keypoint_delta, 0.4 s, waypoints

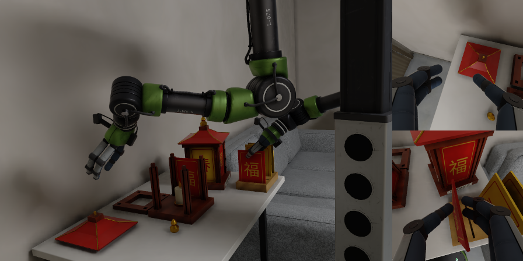R 182 354 1245, -56 67 49, 59 -10 80, 14, tips 0 -16 145, 12 15 147, -12 15 147. L -273 251 852, -57 82 8, 27 10 96, 51, tips 0 35 146, 12 -34 146, -12 -34 147. Base. Camera 1299, -2 19 98, 100 8 0

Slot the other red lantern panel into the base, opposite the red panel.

R500500500507499510493501490t500507500i500493500m500493500 L500500500501500504499500496t500500500i500500501m500499500 B500500500
